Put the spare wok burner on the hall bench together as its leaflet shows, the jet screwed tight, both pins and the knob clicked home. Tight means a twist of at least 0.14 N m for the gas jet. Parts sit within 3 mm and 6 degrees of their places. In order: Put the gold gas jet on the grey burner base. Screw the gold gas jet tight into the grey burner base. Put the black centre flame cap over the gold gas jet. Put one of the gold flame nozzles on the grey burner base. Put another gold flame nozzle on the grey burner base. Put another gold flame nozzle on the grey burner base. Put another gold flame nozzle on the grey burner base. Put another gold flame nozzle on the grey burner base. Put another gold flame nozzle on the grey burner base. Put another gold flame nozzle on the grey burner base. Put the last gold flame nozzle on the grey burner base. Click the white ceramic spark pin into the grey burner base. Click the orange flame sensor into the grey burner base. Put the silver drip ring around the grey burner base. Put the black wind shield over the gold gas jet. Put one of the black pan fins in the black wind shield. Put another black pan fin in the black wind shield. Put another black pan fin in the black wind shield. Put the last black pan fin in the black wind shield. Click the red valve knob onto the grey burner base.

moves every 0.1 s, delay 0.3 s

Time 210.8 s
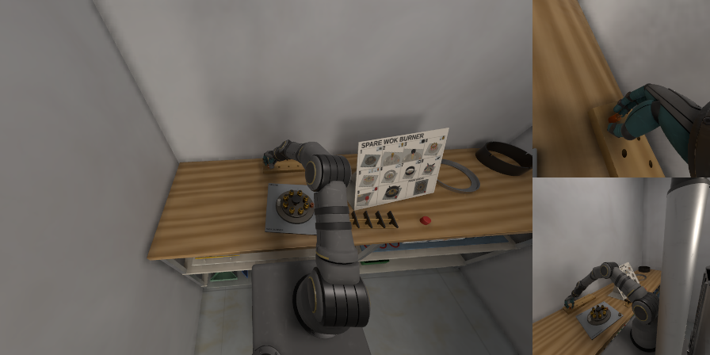C549 R505665410496600505443493582021t513523604i520556605m506556605e539581321

hold
Rt500504500i500495500m500495500
Rt500504500i500495500m500495500
Rt500504500i500495500m500495500
Rt500504500i500494500m500495500
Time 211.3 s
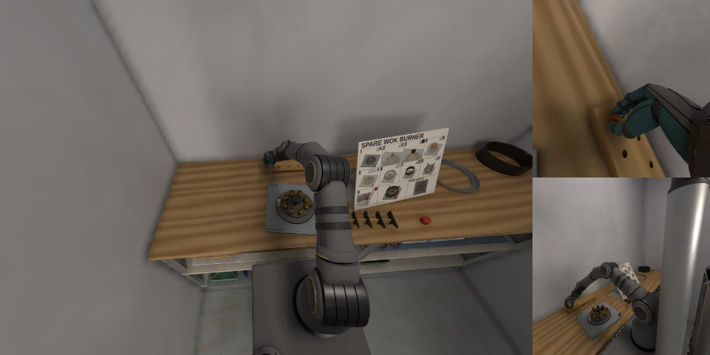C549 R505665410496600505443493582014t513526604i520551605m506553605e539581322

Rt500499500i500498500m500497500
Rt501507498i499497498m499498498
Rt502514495i498494497m499495497
Rt502520492i498492496m499493496
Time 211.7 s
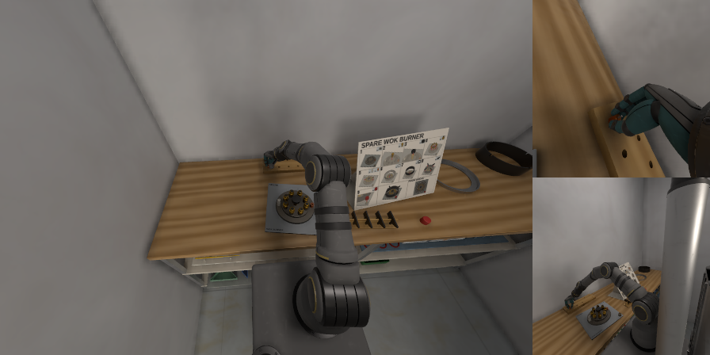C549 R505665410496600505443493582007t513528605i520547606m506548606e539581322

R501491500t502518493
R501476500500501500500i498491496m500492496
R500457500501503500500
R500442499500504500500t501516494
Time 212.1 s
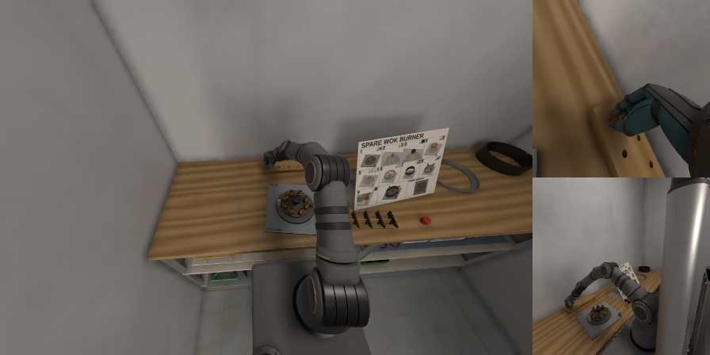C549 R505665410496600505443493582004t513531604i520547605m505548605e539581322

R496433495500505500500
R491431487500506500500
R483436476500506500500
R474445465500507500500
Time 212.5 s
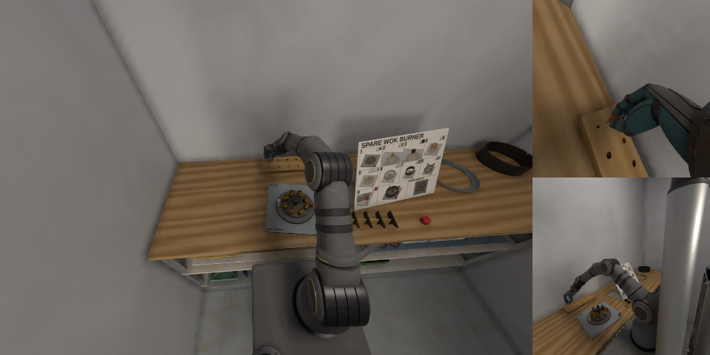C549 R505651410496600506446493584005t513530604i519546605m506548605e537575318

R467456456500507500500
R462466450500507500500
R459475446499507500500
R458481443499507500500
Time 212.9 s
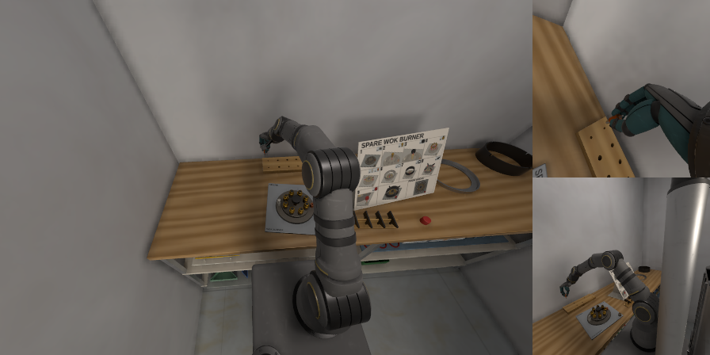C549 R499631403497600507452493587004t513530604i519546605m506548605e532564307

R457487442499507500500
R456491441500507500500
R456494441500507500500
R455496442500506500500
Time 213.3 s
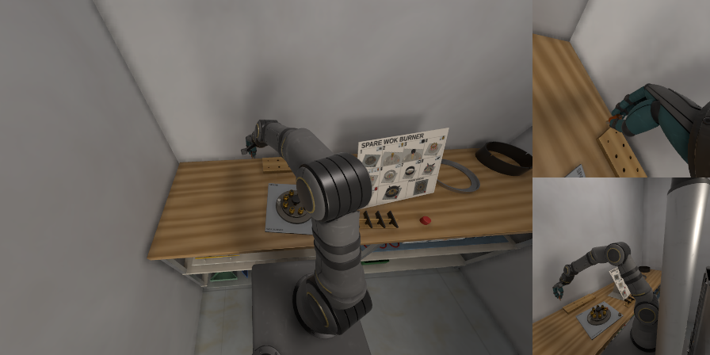C549 R486623385497600507459493591004t513530604i519546605m506548605e527554291

R458498445499505500500
R462499450500504500500
R471499462500503500500
R483499477
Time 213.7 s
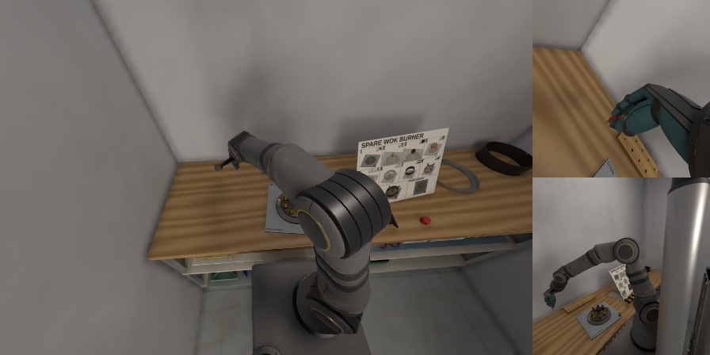C549 R472621366498600507465493594004t513530604i519546605m506548605e525550279

hold
hold
hold
hold
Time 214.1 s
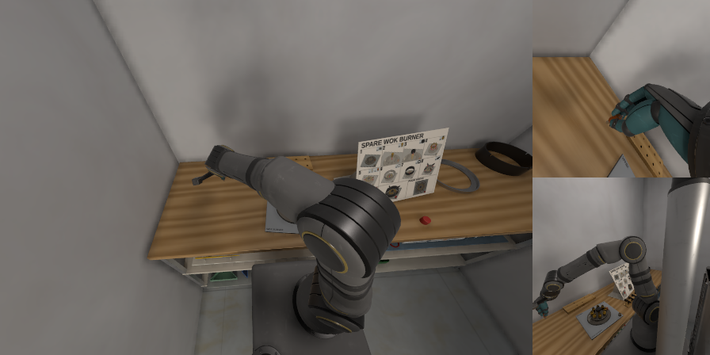C549 R463621354498600507468492595004t513530604i519546605m506548605e525549274

Ri499492497 B499500500
B494496500
B486491500
B482488500
B487491500
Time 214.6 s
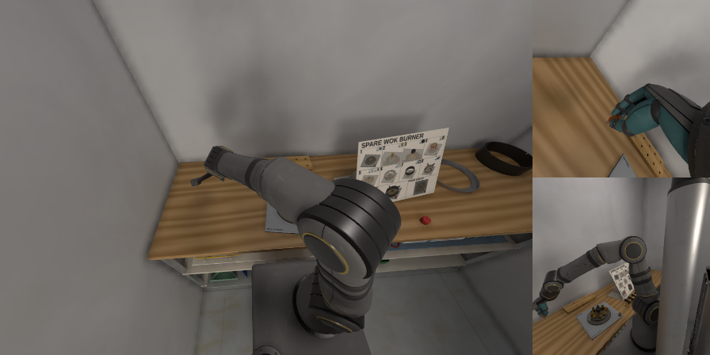C549 R462621354498600507468493595004t513530604i520546605m506548605e525549273

B495494500
B500492500
R500501502 B501484500
B500474500
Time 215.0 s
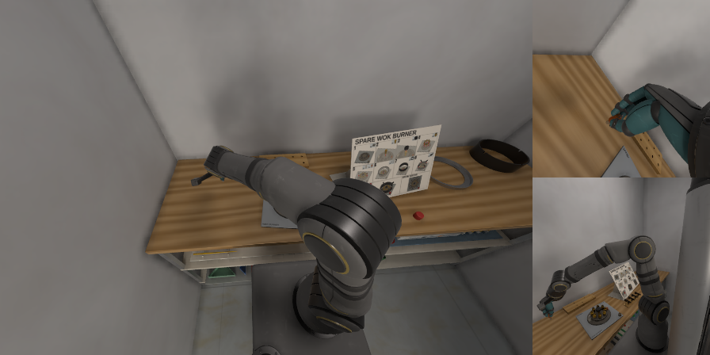C549 R462621354498600507468492595004t513530604i520546605m506548605e525549275

B500466500
B500459500
B501453500
B501446500
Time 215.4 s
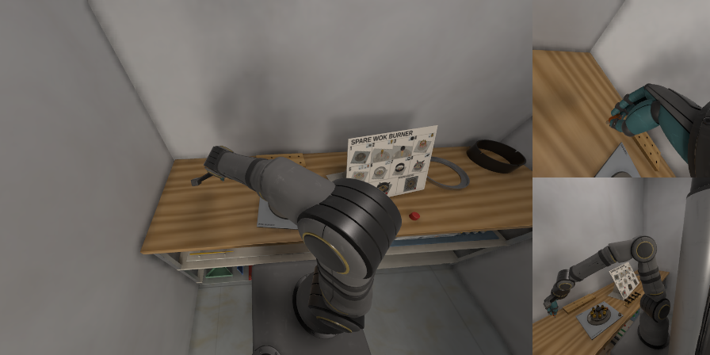C549 R463621354498600507468493595004t513530604i520546605m506548605e526549273

B501440500
B500436500
B500432500
B501429500
